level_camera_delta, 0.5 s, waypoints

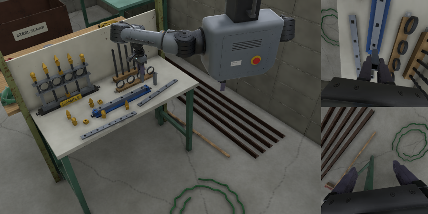R 355 1247 1623, 0 100 0, 2 0 -100, 94. L -181 1094 1604, 0 100 0, -58 0 81, 20. Base. Camera 1260, -3 66 75, 100 5 0

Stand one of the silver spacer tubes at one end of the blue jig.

R500500500 L493528488500499500480 B500500500
